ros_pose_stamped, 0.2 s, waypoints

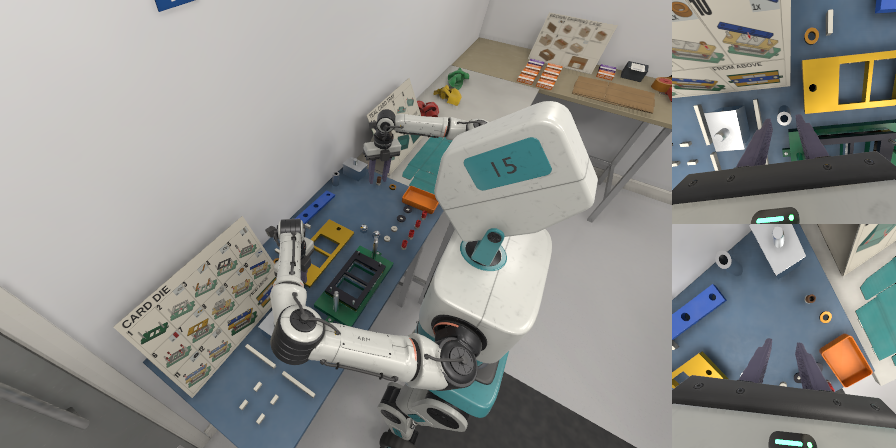R 501 -406 1001, 0 0 -100, -71 -71 0, 44. L 500 145 977, 0 0 -100, 0 -100 0, 44. Base. Camera 126 569 1896, 33 -57 -75, -86 -51 2
right_pose: {position: {x: 0.5010, y: -0.4057, z: 1.0008}, orientation: {x: -0.924, y: 0.383, z: 0.000, w: 0.001}}
right_gripper: {position: 0.0442}
left_pose: {position: {x: 0.5004, y: 0.1453, z: 0.9766}, orientation: {x: -1.000, y: -0.002, z: 0.000, w: 0.001}}
left_gripper: {position: 0.0442}
base: {forward: 0.0000, left: 0.0000, turn_left: 0.000}

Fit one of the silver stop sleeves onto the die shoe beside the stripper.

right_pose: {position: {x: 0.5016, y: -0.4043, z: 1.0014}, orientation: {x: -0.923, y: 0.384, z: 0.002, w: -0.001}}
left_pose: {position: {x: 0.5005, y: 0.1455, z: 0.9414}, orientation: {x: -1.000, y: 0.002, z: -0.002, w: 0.001}}
